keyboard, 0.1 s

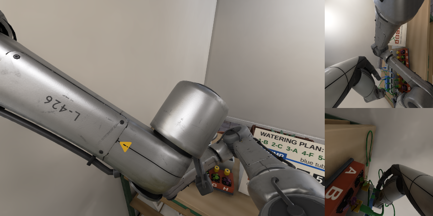R -2 523 529, 50 32 80, -83 -5 55, 0, tips 18 40 123, 22 60 124, 7 49 67, -11 47 60. L 68 272 291, -33 80 49, -87 -5 -50, 14, tips 15 -29 134, 16 -73 136, 6 -46 80, -11 -44 71. Base. Head -28 28. Camera 628, 0 47 88, 100 0 0

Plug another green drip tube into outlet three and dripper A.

R> f2
